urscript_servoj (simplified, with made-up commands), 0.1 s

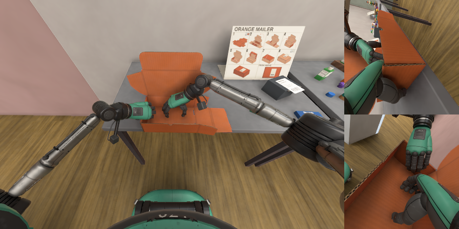R joints 66 32 -68 88 88 -64 -46, 500 -16 797, 2 0 -100, 0 100 0, 63, tips 13 9 124, 20 86 125, 4 87 125, -12 89 121, -27 89 109. L joints 20 43 -27 117 54 -53 -66, 500 126 800, 61 3 -79, -3 100 1, 6, tips 10 -35 123, 21 -55 124, 4 -57 124, -12 -58 121, -28 -56 110. Torso joints 214. Base. Head 0 43. Camera 146 0 1256, 61 0 -79, 0 -100 0
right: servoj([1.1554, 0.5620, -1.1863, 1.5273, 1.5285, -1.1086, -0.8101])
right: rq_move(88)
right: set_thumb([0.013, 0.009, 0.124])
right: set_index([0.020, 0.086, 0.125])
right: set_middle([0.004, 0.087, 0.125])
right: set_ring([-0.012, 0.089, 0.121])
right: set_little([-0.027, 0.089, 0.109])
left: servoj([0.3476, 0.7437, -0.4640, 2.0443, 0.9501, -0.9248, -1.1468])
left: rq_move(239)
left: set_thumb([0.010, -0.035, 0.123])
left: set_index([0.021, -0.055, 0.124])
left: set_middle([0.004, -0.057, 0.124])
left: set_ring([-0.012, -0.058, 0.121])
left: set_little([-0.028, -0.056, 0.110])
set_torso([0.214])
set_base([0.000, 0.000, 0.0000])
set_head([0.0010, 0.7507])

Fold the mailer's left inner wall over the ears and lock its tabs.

right: servoj([1.1444, 0.5644, -1.1895, 1.5195, 1.5340, -1.1096, -0.8248])
right: rq_move(80)
right: set_thumb([0.015, 0.007, 0.125])
right: set_index([0.021, 0.087, 0.125])
right: set_ring([-0.013, 0.088, 0.121])
right: set_little([-0.027, 0.091, 0.108])
left: servoj([0.3407, 0.7451, -0.4655, 2.0395, 0.9534, -0.9075, -1.1638])
left: rq_move(255)
left: set_thumb([0.016, -0.045, 0.120])
left: set_index([0.021, -0.054, 0.123])
left: set_middle([0.004, -0.056, 0.124])
left: set_ring([-0.013, -0.058, 0.121])
left: set_little([-0.027, -0.056, 0.109])
set_torso([0.213])
set_base([0.000, 0.000, 0.0001])
